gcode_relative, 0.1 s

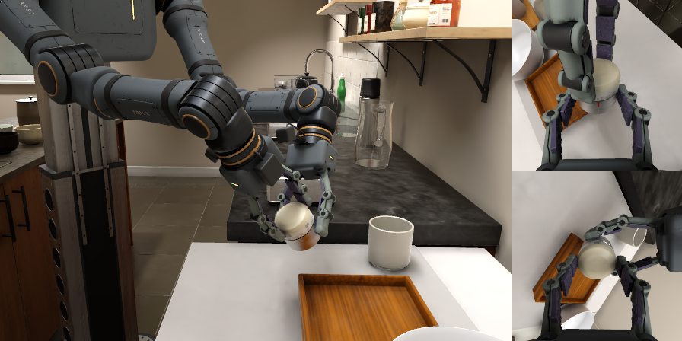R 643 31 123, 7 61 -79, 4 79 61, 61. L 643 65 93, 31 -52 -79, -95 -20 -24, 61. Camera 1072 -448 380, -70 66 -28, 69 73 0

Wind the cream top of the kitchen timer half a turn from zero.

T1 G91 G1 X0.0 Y0.0 Z0.0 A0.1 B0.2 C-0.5 S51.2
T2 G91 G1 X0.0 Y0.0 Z0.0 A0.0 B0.0 C0.0 S51.2
